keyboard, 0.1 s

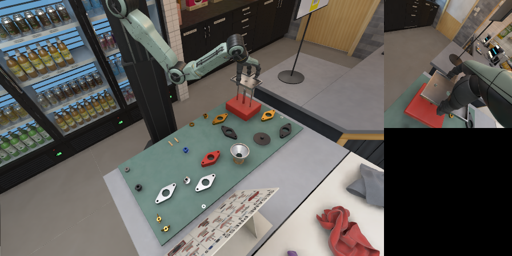R 229 599 925, -4 100 1, 78 2 62, 111, tips 18 12 152, 33 117 151, 5 166 137, -16 118 146. Base. Camera 1685, -7 72 69, 100 10 0

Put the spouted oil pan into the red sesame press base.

> f2 x15
